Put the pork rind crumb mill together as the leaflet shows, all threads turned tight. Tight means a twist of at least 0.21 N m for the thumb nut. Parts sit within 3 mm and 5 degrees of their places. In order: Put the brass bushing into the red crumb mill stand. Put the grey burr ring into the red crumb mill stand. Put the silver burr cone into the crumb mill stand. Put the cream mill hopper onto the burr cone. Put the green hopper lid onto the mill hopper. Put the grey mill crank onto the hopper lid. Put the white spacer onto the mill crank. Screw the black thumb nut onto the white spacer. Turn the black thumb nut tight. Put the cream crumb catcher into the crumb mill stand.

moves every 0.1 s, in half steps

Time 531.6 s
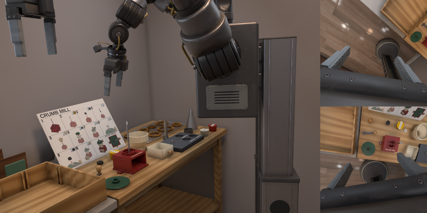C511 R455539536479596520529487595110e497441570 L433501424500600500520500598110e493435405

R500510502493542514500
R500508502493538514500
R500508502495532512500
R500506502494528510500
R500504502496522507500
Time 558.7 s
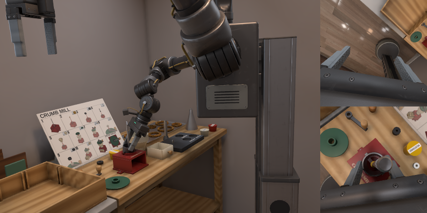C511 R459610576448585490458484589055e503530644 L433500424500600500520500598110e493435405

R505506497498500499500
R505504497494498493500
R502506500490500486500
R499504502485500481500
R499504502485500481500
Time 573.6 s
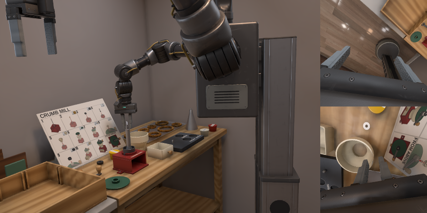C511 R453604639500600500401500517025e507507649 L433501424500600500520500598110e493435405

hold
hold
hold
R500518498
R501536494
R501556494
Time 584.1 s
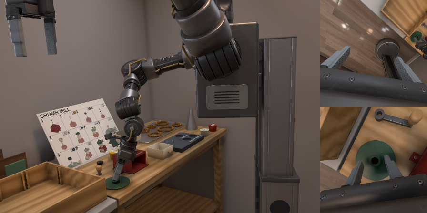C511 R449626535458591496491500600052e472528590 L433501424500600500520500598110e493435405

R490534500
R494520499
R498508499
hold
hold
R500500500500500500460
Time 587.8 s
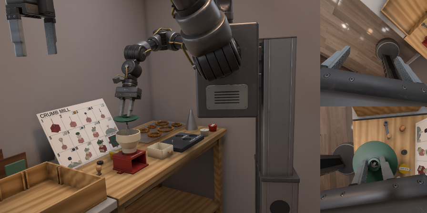C511 R459574575482591462409500542031e508491648 L433501424500600500520500598110e493435405

R507538503501500506500
R504540501502500510500
R504536499506500515500
R504526499509500519500
R505520497508500515500
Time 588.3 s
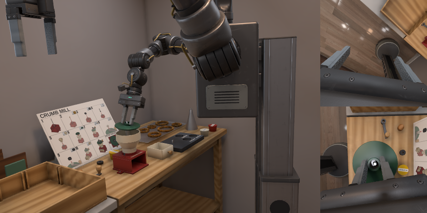C511 R460583575473590466410488542031e508497649 L433500424500600500520500598110e493435405

R501516498504500507500
R498512500
R495508503500500498500
R495504503496500491500
R499504502492500483500
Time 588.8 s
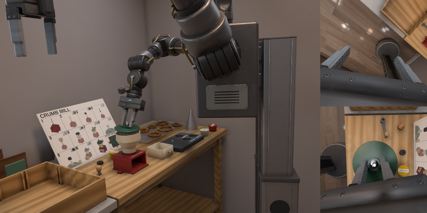C511 R460585575475590465410491542031e507499649 L433501424500600500520500598110e493435405

R500506502491500481500
R502510501492500485500
R502516500e495504497
R502518500
R500516500
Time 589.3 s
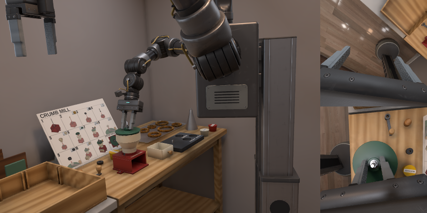C511 R460589575482590461409500542031e506501648 L433501424500600500520500598110e493435405

R500512498
hold
R500502500
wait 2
R500502500500500500511
hold
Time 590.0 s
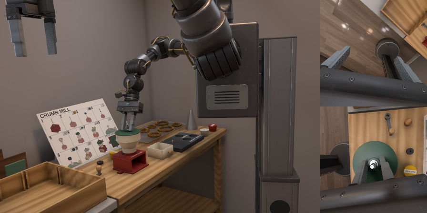C511 R460590575482590461409500542034e506502648 L433501424500600500520500598110e493435405

hold
hold
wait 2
R503494503
R504484509
R505466513
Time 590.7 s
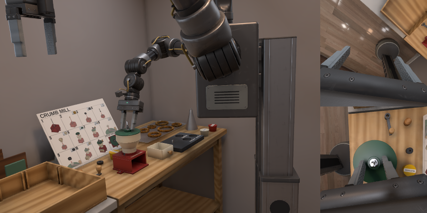C511 R460588576482590461409500542042e506501649 L432501424500600500520500598110e493435405

R503456514502502500505
R487462499503506497500
R466480479505512495500
R439504453507518494500
R421522435509522494500
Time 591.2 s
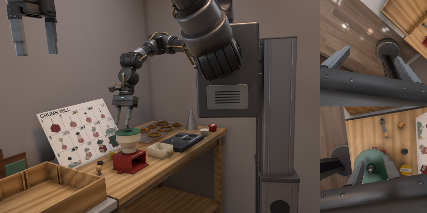C511 R453583572482592466413501550047e502496644 L433500425500600500520500598110e493435405

R412532424510524491500e397506393
R410536423510524491500e403508385
R412534422511526493500
R414536424511526493500
R416538423511526493500
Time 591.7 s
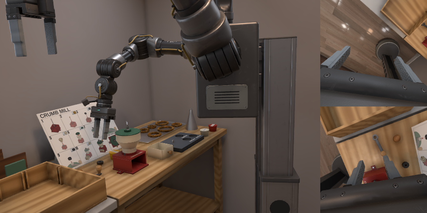C511 R432592553483596478426502567047e479499616 L433500424500600500520500598110e493435405

R422544430511526493500
R438562445511526493500
R456578463511524493500
R478592485509520494500
R491592496505516497500
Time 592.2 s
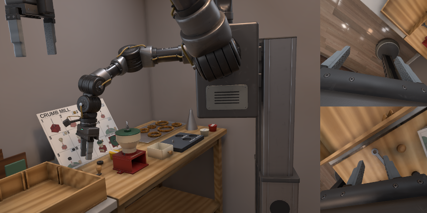C511 R420609542486598489440501580047e470511589 L433501424500600500520500598110e493435405

R497574503
R498548500502504500500
R498522500
hold
hold
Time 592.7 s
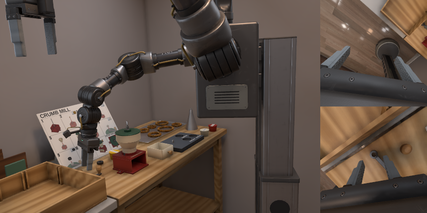C511 R420618542487599491443500582047e470519585 L433501424500600500520500598110e493435405

R500500502
hold
hold
R500512498498502500500
R499526496
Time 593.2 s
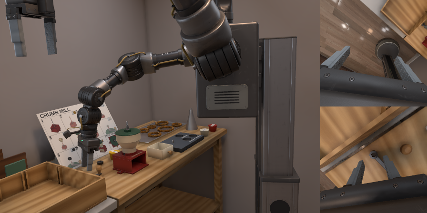C511 R420619542486599490443500582047e470520585 L433501424500600500520500598110e493435405

R497546497498504500500
R495556497
R495558497
R495550495
R497536497
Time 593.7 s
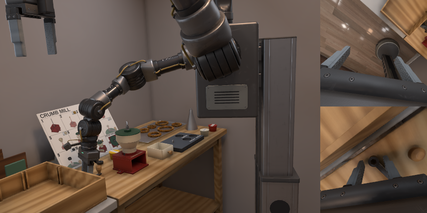C511 R418631541486598490444501583047e471529580 L433501424500600500520500598110e493435405

R500520498
R500508500
hold
hold
hold
R500500500500502500460
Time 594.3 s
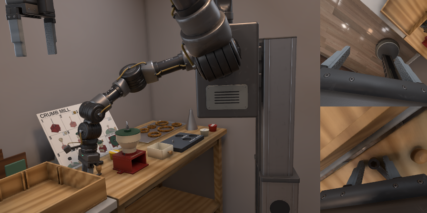C511 R418633541486598490444501583047e472532578 L433501424500600500520500598110e493435405

R500500500500502500460
R500500502500500500460
R500500502500500500469
hold
hold
R502498500
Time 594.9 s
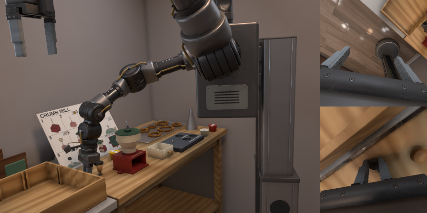C511 R418633541486598490445501583024e472532578 L433501424500600500520500598110e493435405

R502490500
R500478500
R502454501
R507432504
R515408511500502500500
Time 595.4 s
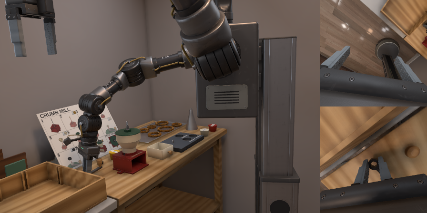C511 R419624542485598490445500584024e471526582 L432501424500600500520500598110e493435405

R523392517500504500500
R528380522500506500500e502406561
R533376525501506498500
R535372525501506498500
R537372526501506498500
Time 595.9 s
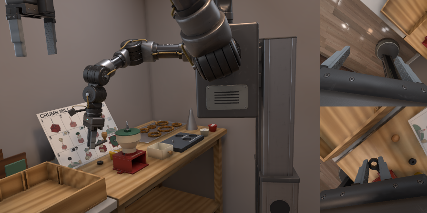C511 R426594547484598491449500586023e472504597 L433501424500600500520500598110e493435405

R545384533500506500500
R558402544500506500500
R575422558500506498500
R590438567501506498500
R598456573500506498500
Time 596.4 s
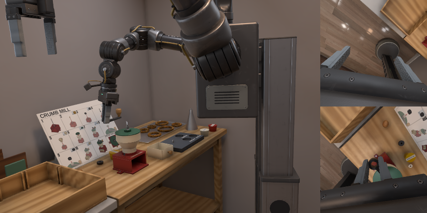C511 R443573560483598492454499589023e480489615 L433501424500600500520500598110e493435405

R600472575e562470588
R597498572e559492583
R589518563e552508572
R571530549499498496500
R548524536
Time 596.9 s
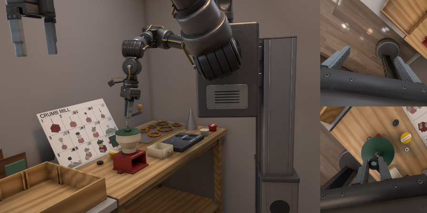C511 R463575575484598491454501589023e494488634 L433500424500600500520500598110e493435405

R523514517
hold
R501500498
hold
hold
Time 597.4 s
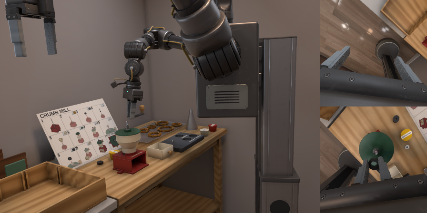C511 R465576576485598491454501589023e496489637 L433501424500600500520500598110e493435405

R486500501502498500500
R473502500
R471508499500498498500
R479516497497498495500
R487524499493500487500
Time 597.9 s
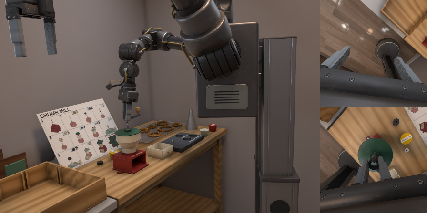C511 R460578576487599490452503588023e494491635 L432501424500600500520500598110e493435405

R494530501490500484500
R499530502490500484500
R500526502493500489500
R500518500
R502512500
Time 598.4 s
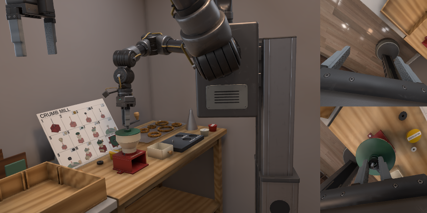C511 R459584577497599484454512588023e493496636 L433501424500600500520500598110e493435405

R503504497
R505502497
R505502497503500503500
R504500499504500507500
R504500499507500511500
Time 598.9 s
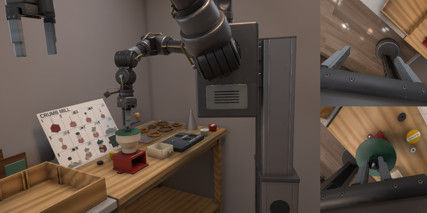C511 R460585576493599486453509588023e493497636 L432501424500600500520500598110e493435405

R504502499509500512500
R504504499509500512500
R502506500506500509500
R502510500503502503500
R500512502502506501500
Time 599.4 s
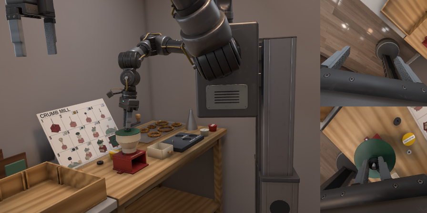C511 R460586576485599492454500589024e492497635 L433501424500600500520500598110e493435405

R500510502500512500500
R500504502500518500500
R500500500500508500500e497496495
R500500500502496500500e497492495
R500500500500490500500
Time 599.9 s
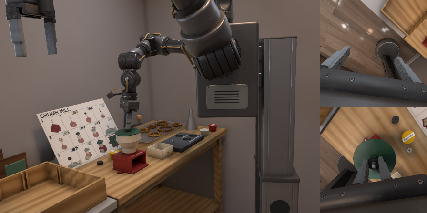C511 R460587576484599493458500591024e491497634 L433501424500600500520500598110e493435405

hold
hold
hold
R500500500500500500510
hold
hold
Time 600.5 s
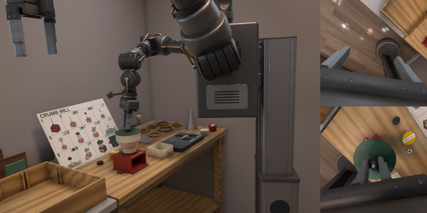C511 R460587576484598492457500590026e492497634 L433501424500600500520500598110e493435405

hold
hold
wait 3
R504490501
R509476504
R512454507
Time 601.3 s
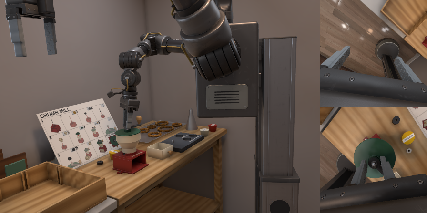C511 R460586576484598492457500590034e492496635 L432501424500600500520500598110e493435405

R514438509499498502509
R506434515497494507500
R491448525493490512500
R467484545490486517500
R452524565487482522500
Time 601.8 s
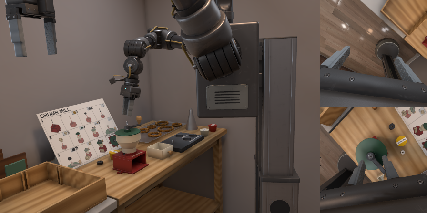C511 R459573581477597487451501587043e502490643 L433501424500600500520500598110e493435405

R449554580485480524500e578568570
R457566586483480525500e591572571
R484570590483482525500
R513570591483482525500
R536572590483480525500
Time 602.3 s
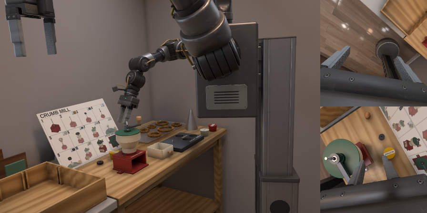C511 R452588602464588469438501578043e524507659 L432501424500600500520500598110e493435405

R540574589481480523500
R531580587480480521500
R515586583480482521500
R503588565484484518500
R494584545487488513500
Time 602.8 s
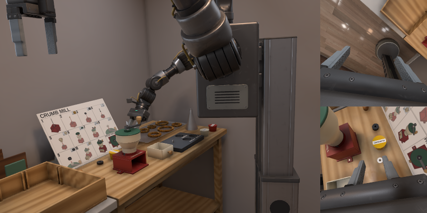C511 R458608622456575450426501567043e541520665 L433500424500600500520500598110e493435405

R490564517492492508500
R490544502e477524489
R493520496e484508494
hold
hold
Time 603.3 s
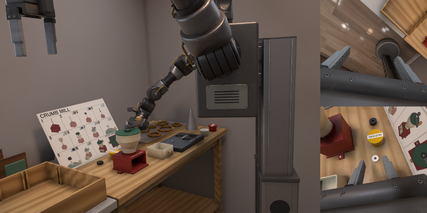C511 R456618624455571446423500564043e536526663 L433501424500600500520500598110e493435405

hold
hold
R497512495
R491524488
R483542481
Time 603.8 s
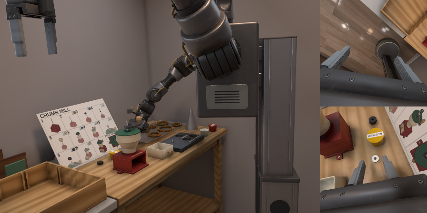C511 R455620623455571446423500564043e535527662 L433500424500600500520500598110e493435405

R478552476499500502500
R480554478
R485548481
R489532486
R494520491
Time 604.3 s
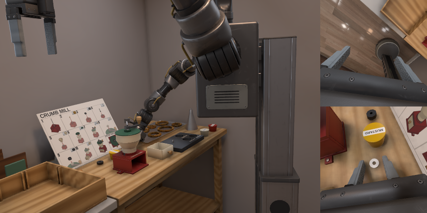C511 R451632618455570445423500564043e528536657 L433501424500600500520500598110e493435405

hold
hold
hold
R498500500500500500460
R498500500500500500460
R500500500500500500460
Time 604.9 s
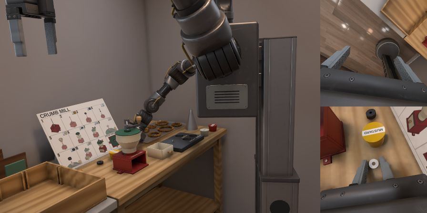C511 R450632618455570446423500564023e528536657 L433500424500600500520500598110e493435405

R501500498500500500471
hold
R500500500
hold
R500492500
R500480500
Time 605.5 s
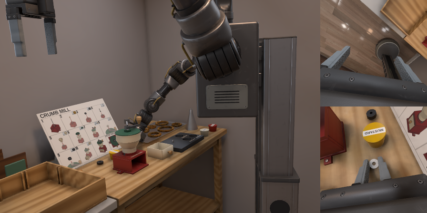C511 R451631618455571446423500564022e528536657 L433501424500600500520500598110e493435405

R500458500500496500500
R501440498500490500500
R503416493500476500500
R507402486500464500500
R509394469500450500500
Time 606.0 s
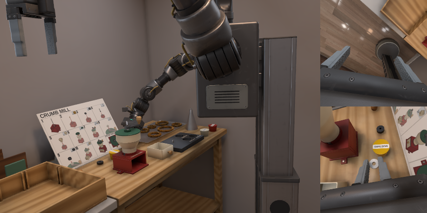C511 R451613616464570439414499550022e529526660 L433500424500600500520500598110e493435405

R512396448500442498500
R513402427500438498500e438424480
R517408414500438498500e430428473
R519410405500438498500
R519412405500438498500
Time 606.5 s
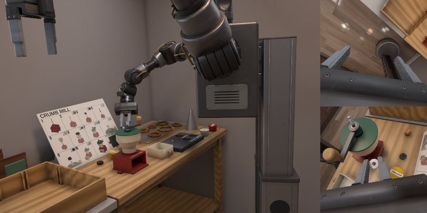C511 R455590597498571429400500502022e516509656 L433501424500600500520500598110e493435405

R518414409500440498500
R516422418500444498500
R511440436500456498500
R508460457500470500500
R506480480500486500500
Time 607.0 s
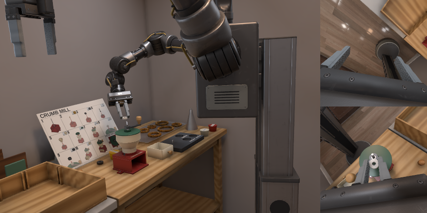C511 R458575582524571433406500466022e501496644 L432501424500600500520500598110e493435405

R503492493
hold
hold
hold
hold
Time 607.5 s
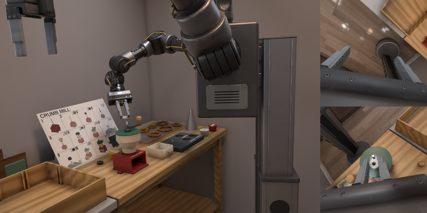C511 R458575581525571433406500466022e501495643 L433501424500600500520500598110e493435405

hold
hold
R500500500
hold
hold
hold
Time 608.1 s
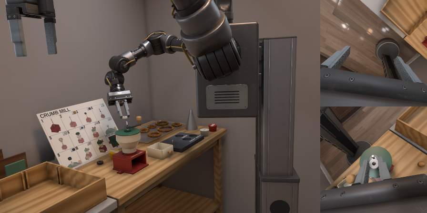C511 R458575581524571433406500466022e501495643 L433500424500600500520500598110e493435405

R508498484
R513498470
R515504468
R511508477
R507510486
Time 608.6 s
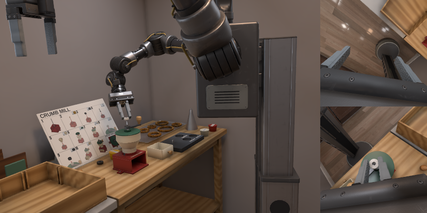C511 R461576576525571434406500466022e501497644 L433500424500600500520500598110e493435405

R503510493
R500508500
R501504504
R499502502
hold
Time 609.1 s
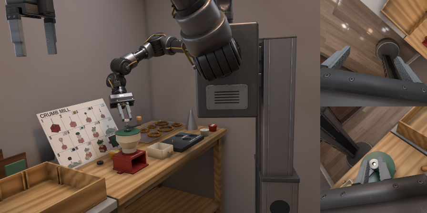C511 R461577576524571433406500466022e501498644 L433501424500600500520500598110e493435405

hold
R500502498
R501506498
R502510500
R502516500500498500500
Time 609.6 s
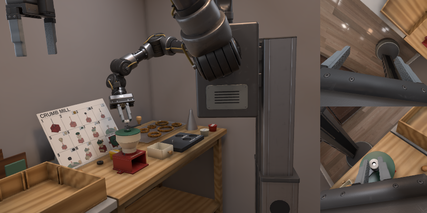C511 R461578575524571433406500466022e500498643 L433500424500600500520500598110e493435405

R500520500
R500520500
R500518500
R500512500
hold
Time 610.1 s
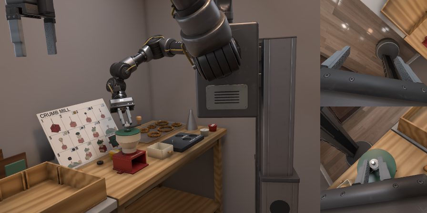C511 R461583575525570434406500465022e499501642 L433501424500600500520500598110e493435405

hold
hold
R500500500500500500511
hold
hold
hold
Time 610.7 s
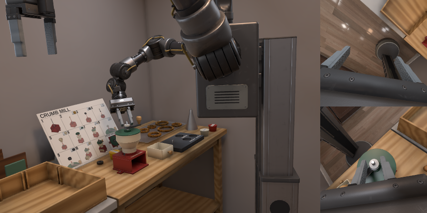C511 R461583575525570434406500465033e499501642 L433501424500600500520500598110e493435405

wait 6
R500500502
hold
hold
hold
R499490506
R496480511
R489466521502502500500
R478464530506506501516
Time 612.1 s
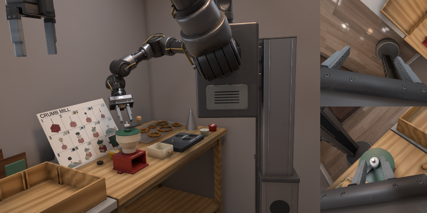C511 R460578578525571434406501466033e500499643 L433501424500600500520500598110e493435405

R453476536517514502500
R428500534528524504500
R402528529541534507500
R388550529549542507500
R393572527555546506500
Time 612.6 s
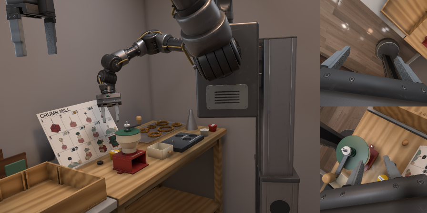C511 R439583586507588453400503491049e494494636 L433500424500600500520500598110e493435405

R406588527556546503500
R430606525557546499500
R446614523554544495500
R465616518546538495500e443580409
R474606512536530496500
